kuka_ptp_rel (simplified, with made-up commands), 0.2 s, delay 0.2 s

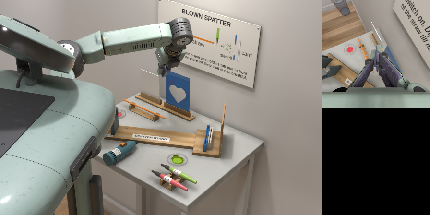R joints -24 119 84 86 97 104 -99, 814 -128 185, 47 37 -80, 64 -77 2, 0. Torso joints 522. Base. Camera -721 -529 956, 84 22 -50, 26 -96 2

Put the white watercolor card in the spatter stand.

PTP_REL {A1 4.97, A2 -1.21, A3 4.39, A4 -13.70, A5 1.47, A6 1.83, A7 -0.33}
GRIP(30.0)
